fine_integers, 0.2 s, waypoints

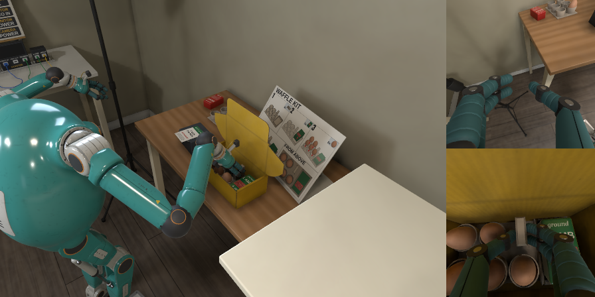R 444 -498 54, 52 -22 -82, -36 -93 2, 11, tips 0 -13 145, 12 15 147, -12 15 147. L 464 291 140, 71 -33 -62, -56 -80 -21, 26, tips 0 22 145, 12 -21 147, -12 -21 146. Base. Camera -367 -987 916, 64 44 -62, 56 -83 0
44399,-49827,5401,28308,-5186,8769,1140,0,-1342,14469,1151,1486,14670,-1151,1529,14665,46449,29096,13959,25931,-9661,13283,2615,0,2207,14548,1151,-2101,14686,-1152,-2137,14617,0,0,0

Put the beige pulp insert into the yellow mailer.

44429,-49825,5390,28346,-5203,8732,2535,0,-2228,14482,1151,2116,14684,-1152,2156,14684,46390,29099,13889,25988,-9576,13255,2559,0,2247,14554,1152,-2074,14692,-1152,-2067,14584,9,-8,-2
